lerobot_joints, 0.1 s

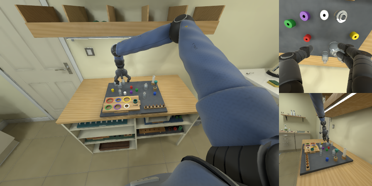R joints 109 22 -122 84 -63 5 74, 954 -148 115, 25 -5 -97, 21 98 0, 76, tips 0 -50 177, 15 48 178, -15 48 178. Torso joints 711. Base. Head -20 41. Camera 137 -34 674, 70 -26 -66, -34 -94 0
{"j1.pos": 108.7, "j2.pos": 22.4, "j3.pos": -122.1, "j4.pos": 84.0, "j5.pos": -62.8, "j6.pos": 5.0, "j7.pos": 74.0, "grip.pos": 50, "thumb_x.pos": 0.0, "thumb_y.pos": -50.0, "thumb_z.pos": 176.7, "index_x.pos": 15.2, "index_y.pos": 48.1, "index_z.pos": 177.8, "middle_x.pos": -15.2, "middle_y.pos": 48.1, "middle_z.pos": 177.8, "t1.pos": 710.6, "forward.pos": 0.0, "left.pos": 0.0, "turn_left.pos": 0.0, "pan.pos": -20.2, "tilt.pos": 41.1}

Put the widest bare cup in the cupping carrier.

{"j1.pos": 108.8, "j2.pos": 22.4, "j3.pos": -122.1, "j4.pos": 84.6, "j5.pos": -62.4, "j6.pos": 3.5, "j7.pos": 74.5, "grip.pos": 52, "thumb_x.pos": 0.0, "thumb_y.pos": -52.2, "thumb_z.pos": 176.7, "index_x.pos": 15.2, "index_y.pos": 50.6, "index_z.pos": 177.8, "middle_x.pos": -15.2, "middle_y.pos": 50.6, "middle_z.pos": 177.8, "t1.pos": 710.7, "forward.pos": 0.0, "left.pos": 0.1, "turn_left.pos": 0.0, "pan.pos": -20.1, "tilt.pos": 41.2}
